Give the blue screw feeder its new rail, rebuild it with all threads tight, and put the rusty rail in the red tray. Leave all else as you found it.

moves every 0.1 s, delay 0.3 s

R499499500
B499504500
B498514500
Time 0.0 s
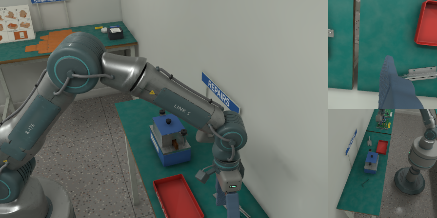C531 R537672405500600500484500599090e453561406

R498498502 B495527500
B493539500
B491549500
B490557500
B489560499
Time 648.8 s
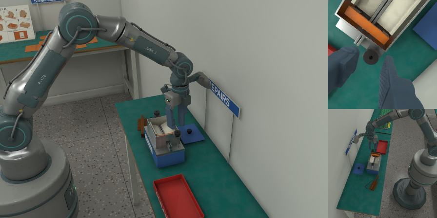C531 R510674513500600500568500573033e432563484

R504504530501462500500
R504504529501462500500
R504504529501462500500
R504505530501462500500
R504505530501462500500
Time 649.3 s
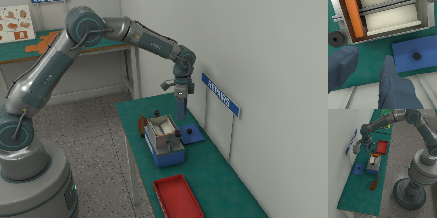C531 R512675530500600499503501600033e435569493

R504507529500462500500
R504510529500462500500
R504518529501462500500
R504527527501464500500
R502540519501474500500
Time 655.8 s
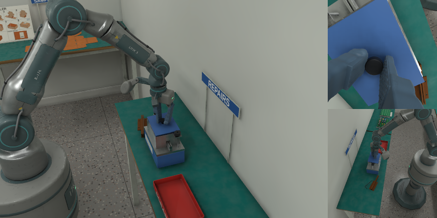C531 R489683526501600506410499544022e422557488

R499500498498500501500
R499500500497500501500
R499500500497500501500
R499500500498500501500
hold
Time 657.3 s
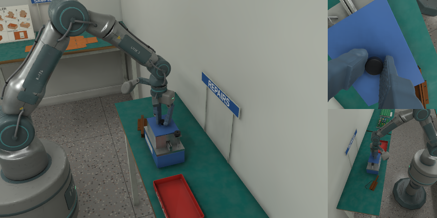C531 R488684526499600501410499544022e424559490

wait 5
R499498499500500500512
R499499499
hold
hold
hold
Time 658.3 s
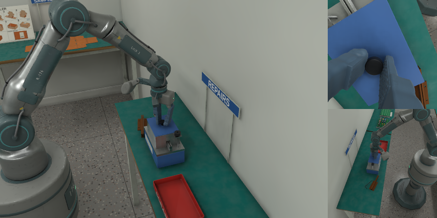C531 R488684526499600501410499544022e424559490

hold
R499498499
R498494499
R498482499
R498470501500502500500
R494470508500514500500
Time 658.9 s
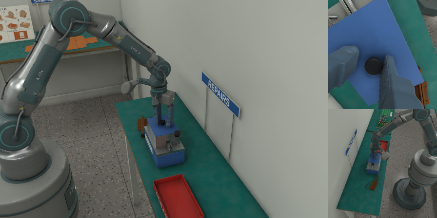C531 R488683526499600501410498544034e424559490

R490479516500527500497
R489490522500534500500
R488499524500536500500
R488503524500537500500
R487504523500537500500
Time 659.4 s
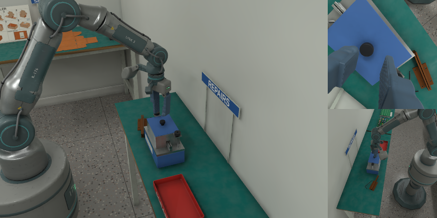C531 R485672533499600501431499572033e417555490

R487503523501537499500
R487503524501538499500
R487503524500538500500
R487503524500537500496
R487503523501537500500
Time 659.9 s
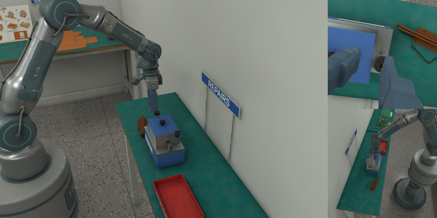C531 R479674546500600501495499600031e416557497

R487502523501538500500
R488503523500538500500
R487505524500537500500
R487508524500537499500
R487511523500537499497
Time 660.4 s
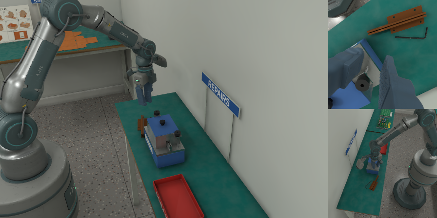C531 R472677560500600500562500578027e415560504

R487519523500537500500
R489529522501535500500
R492542515501524500500
R495550507501513500500
R498552501
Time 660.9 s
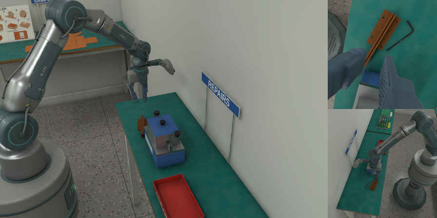C531 R466687574500600500598500520024e416567514

R499546499
R499527498
R499508499
R499498499500500499500
hold
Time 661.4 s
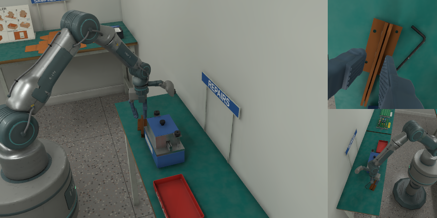C531 R465712576500600500600500509024e422579523

hold
R501507499
R502515498500501501500
R501518499
R500514499501500500491
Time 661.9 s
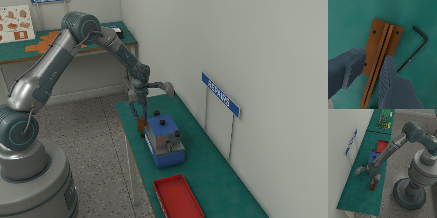C531 R465713576501600500600499509024e422580524

R498507499
R497500499
hold
hold
R499499499500500500492
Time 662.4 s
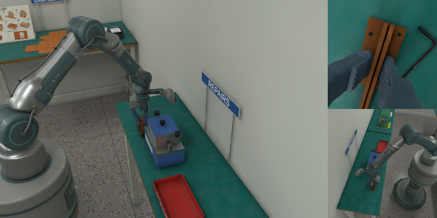C531 R465719576500600500600500508015e424584526

hold
hold
hold
hold
hold
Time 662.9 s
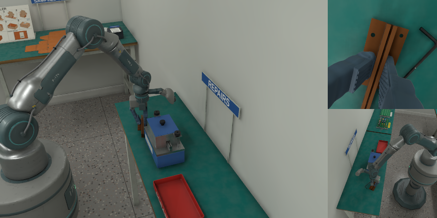C531 R465719576500600500600500508011e424584526

R500478499
R500457499
R500444499
R499442498
R500442496
R502444492
R506451480500499500500
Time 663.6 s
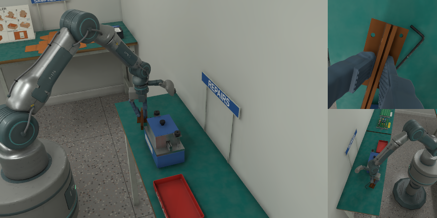C531 R465702575500600501600500508011e418572519

R511460468500498500500
R515475457499497500500
R516488450499497500500
R517495448500497500500
R517497447500497500500
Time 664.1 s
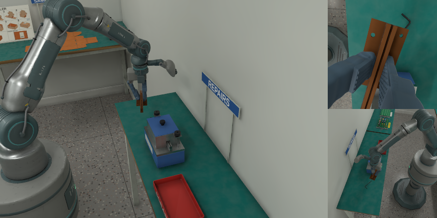C531 R469677565500600501599500510011e414559505

R517498447499497500500
R517498448499497500500
R517498448499497499500
R517497447499497499500
R517497447499497500500
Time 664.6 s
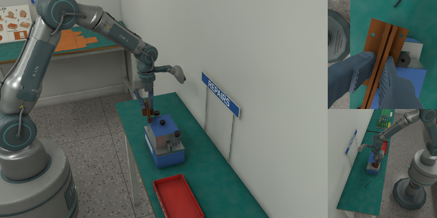C531 R478676537499600501599500517011e415554491

R518498448499497500500
R518498448499497500500
R517498447499497499500
R517498447499497499500
R517498448500497500500
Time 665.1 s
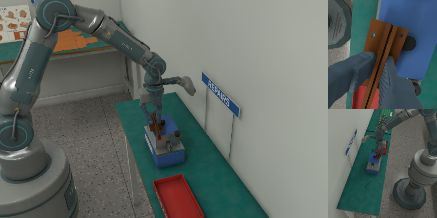C531 R487676508500600501597500522011e418552479

R518498448500497500500
R518498448499497499500
R517501449499497499500
R517506450499497500500
R515520457499497500500
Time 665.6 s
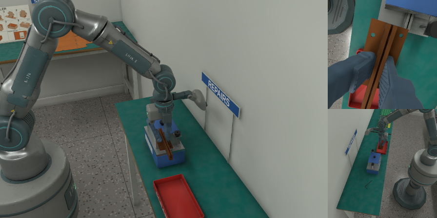C531 R497676480500600502596500528011e422553467

R511533467
R506544481499499499500
R502550492
R500551499
R499546502
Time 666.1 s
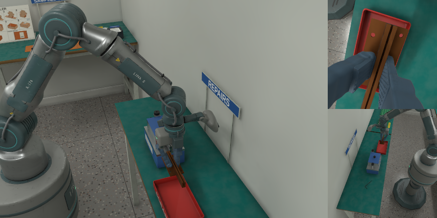C531 R505687457500600501595500533011e434561458

R499527502
hold
hold
R498497501
R499499501
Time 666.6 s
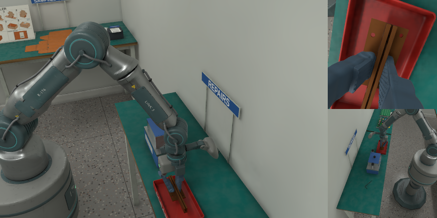C531 R505710456500600501594499533011e444571458

R499505500499500500500
R499511500
R499514501499500500500
R499513501
R499506500
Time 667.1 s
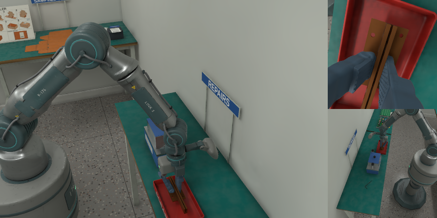C531 R505712456500600500594499533011e446572458

R499500500
hold
hold
hold
hold
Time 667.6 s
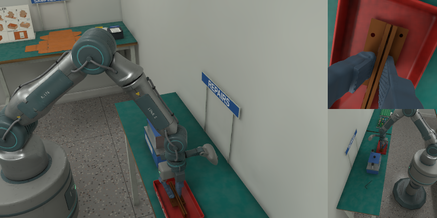C531 R505717456500600500594500533011e448575458

hold
R499497501
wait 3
R499499500
R499500500
R499500501
R499500501
R499501500
R499501500
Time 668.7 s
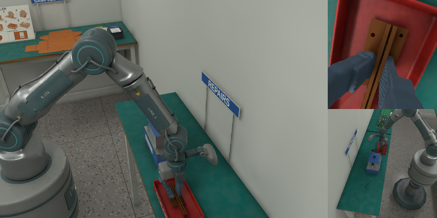C531 R505717456500600500594500533011e448575458

R499500500
R499497500
hold
hold
hold
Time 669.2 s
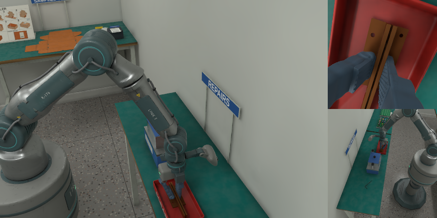C531 R505718456501600500594499533011e449576458

hold
hold
R499499501500500500512
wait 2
R499499500
hold
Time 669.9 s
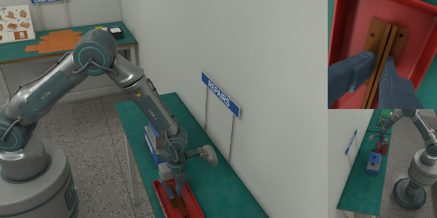C531 R505718456500600500594500533023e449576458

hold
R500498501
R500495501
R500488501
R499479500
R499469500
R499461500500500500508
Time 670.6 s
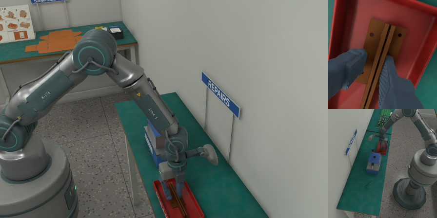C531 R505716456500600500594500533023e448575458

R498456501
R498453501500500500516
R498452500
R499455500
R499472500
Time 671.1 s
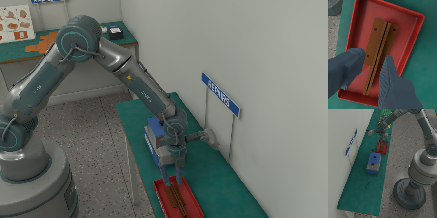C531 R505695457501600500594499533039e437563459

hold
hold
hold
hold
hold
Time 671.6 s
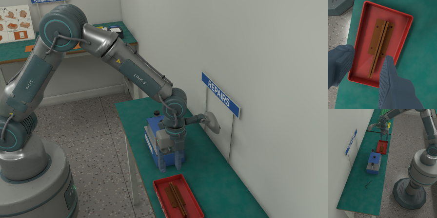C531 R505683456501600500594500533039e430558459

hold
hold
hold
hold
hold
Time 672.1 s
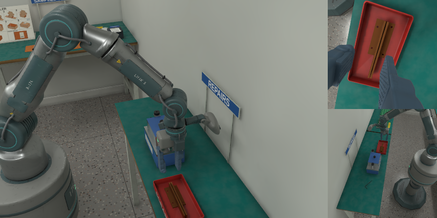C531 R505683456500600500594500533039e430558459

hold
hold
hold
hold
hold
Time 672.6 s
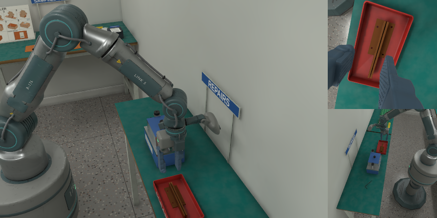C531 R505683456500600500594500533039e430558459

done
